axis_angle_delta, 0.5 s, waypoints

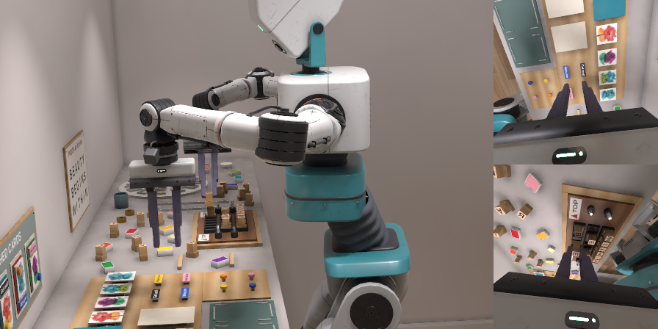R 348 -90 916, -7 50 -87, -99 -14 0, 17. L 359 380 943, 0 0 -100, 99 15 0, 31. Base. Camera 24 1796 1422, 11 -97 -22, -99 -11 -4

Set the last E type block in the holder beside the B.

right position: -0.1 -0.1 -0.7; rotation: 0.02 0.36 0.93 0.5; gripper: 1.2
left position: 0.0 0.0 0.0
base: 0.0 0.0 0.0
